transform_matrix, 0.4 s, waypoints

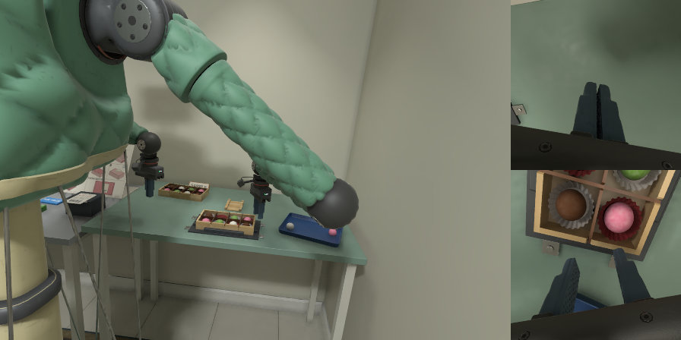R 570 -436 70, -1 0 -100, 83 55 -1, 38. L 479 5 123, 0 0 -100, 26 97 0, 2. Base. Camera -492 -586 541, 95 16 -26, 19 -98 9
right matrix: -0.551 0.834 -0.009 0.570 0.834 0.551 -0.001 -0.436 0.004 -0.008 -1.000 0.070; gripper: 0.038
left matrix: -0.965 0.261 -0.003 0.479 0.261 0.965 0.002 0.005 0.003 0.001 -1.000 0.123; gripper: 0.002
base: 0.000 0.000 0.000

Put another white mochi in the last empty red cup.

right matrix: -0.364 0.932 -0.006 0.613 0.932 0.364 -0.003 -0.573 -0.001 -0.007 -1.000 0.061
left matrix: -0.965 0.261 -0.002 0.479 0.261 0.965 0.002 0.004 0.003 0.001 -1.000 0.122; gripper: 0.006
